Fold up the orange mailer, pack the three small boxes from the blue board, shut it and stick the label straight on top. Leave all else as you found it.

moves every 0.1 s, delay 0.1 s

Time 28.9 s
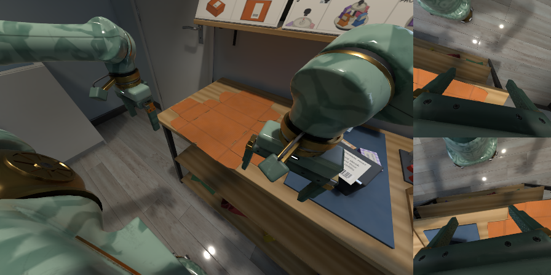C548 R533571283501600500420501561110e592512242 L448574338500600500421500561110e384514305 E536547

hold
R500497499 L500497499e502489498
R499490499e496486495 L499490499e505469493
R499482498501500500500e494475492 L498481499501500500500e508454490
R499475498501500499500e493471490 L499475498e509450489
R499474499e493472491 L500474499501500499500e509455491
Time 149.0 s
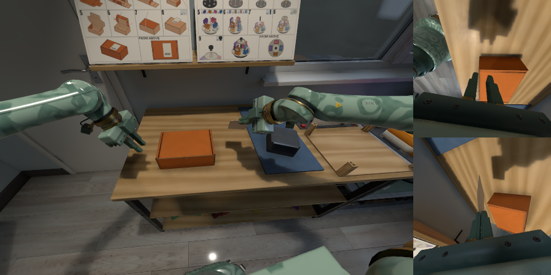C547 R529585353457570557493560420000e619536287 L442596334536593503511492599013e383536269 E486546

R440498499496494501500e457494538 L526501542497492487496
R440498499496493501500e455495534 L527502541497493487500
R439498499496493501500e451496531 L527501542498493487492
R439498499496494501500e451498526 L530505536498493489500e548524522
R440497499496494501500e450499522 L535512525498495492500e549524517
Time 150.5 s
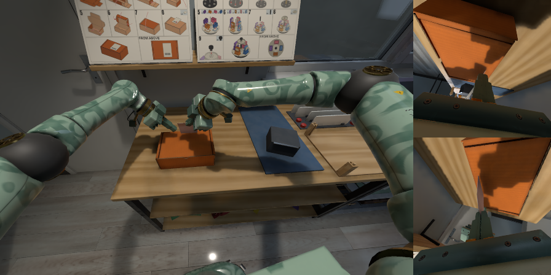C547 R481589354447575540506550414000e580535315 L466601362562579504493500600000e419551289 E486546

R502509490 L511500499
R502510486e504515499 L520501499
R502513485e505522498 L525502499
R501514486e504523498 L526503499
R501515488500501500500e503523497 L525502499
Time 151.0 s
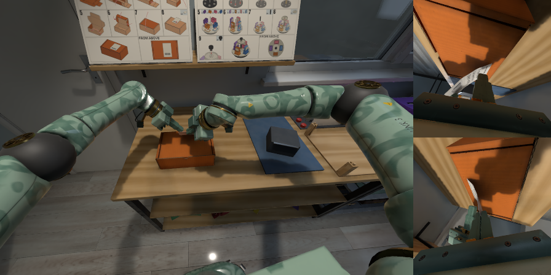C547 R482595348447575540506550414000e581542315 L474602361562579504493500600000e422552289 E486546

R501517491e503523497 L524504499
R501518493e502523496 L517511499
R501517494e502523496 L510518498
R500510496 L504516499
L501511499
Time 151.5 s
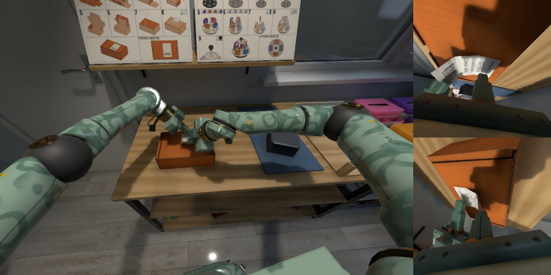C547 R482604344447575540506550414000e582554313 L483608361562579504493500600000e429554290 E486546

R500499500 L500507500
R500499500500500500520 L500507499
hold
hold
R500500500
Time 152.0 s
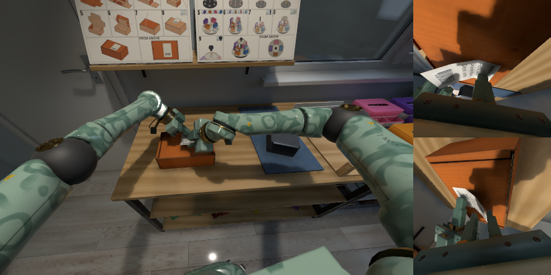C547 R482604344447575540506550414020e582555313 L483610361562578505493500600000e430556290 E486546

hold
hold
hold
hold
R500499500499500499500
R500494499495502494500
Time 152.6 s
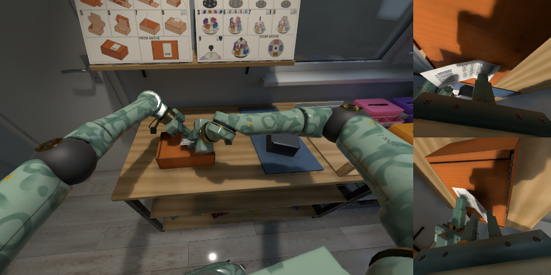C547 R482604344447575540506550414020e582555313 L483610361562578505493500600000e430556290 E486546

R500488496490504489500
R500484495487505486500
R502483495488504486506
R510480496493503491500
R518479497497501496500
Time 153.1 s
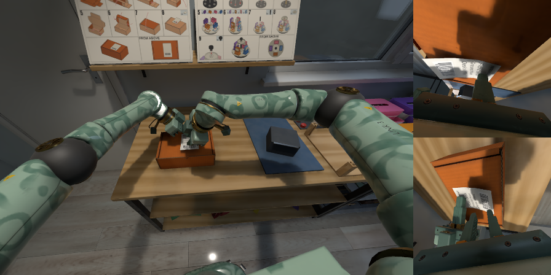C547 R483598342465589529508534406026e574545317 L483610361562578505493500600000e430556290 E486546

R514486498
R505495500
hold
hold
hold
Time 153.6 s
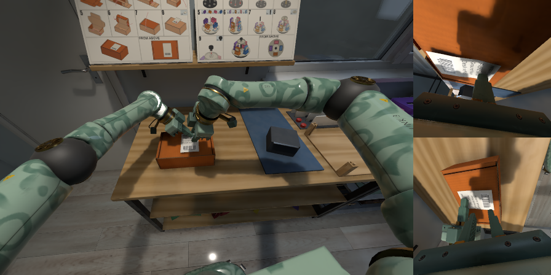C547 R488592341468591527508531405026e577540317 L483610361562578505493500600000e430556290 E486546

hold
hold
R500500501
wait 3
R518496508 L500499500
R536492516500500500506 L500493498
R544490518e536493487 L502491486
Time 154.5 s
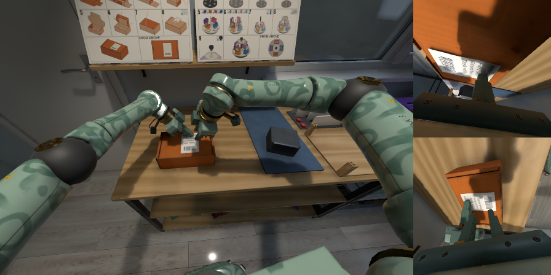C547 R493591343468591527508531405026e579540316 L483609361562578504493500600000e430556290 E486546

R542491516500500500510e533492486 L503493473
R542490517 L501500476
R543491518500500500506 L500507487500501500500
R544491518 L501510495
R542491517500500499506 L501508498
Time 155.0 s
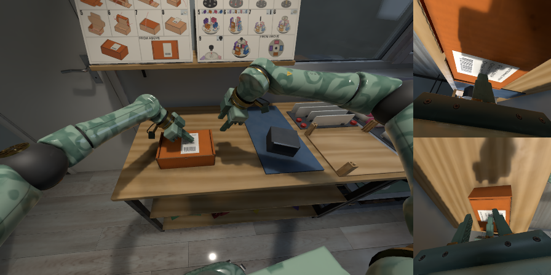C547 R516586352467591527508531405044e598537307 L484609352561579504494500600000e416556287 E486546

R527493511 L500504499
L500503499
L500499499
L500493498
L501491485
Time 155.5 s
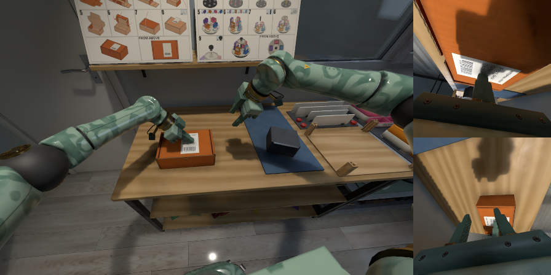C547 R525584356468591527508531405050e604537303 L484610352562579504494500600000e417557286 E486546

L503493472e473492491
L502500474
R500500499 L501506486
L500509496
L500508499
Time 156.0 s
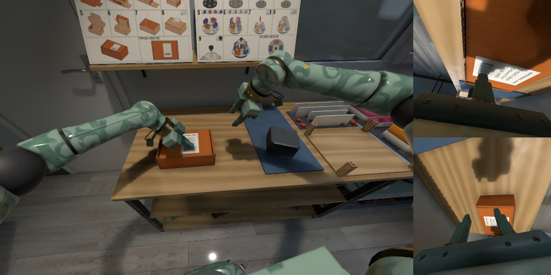C547 R525584356468591527508531405050e604537303 L485609343561579504494500600000e408556284 E486546

L500505499
hold
hold
L494486499
L485470499500500500510
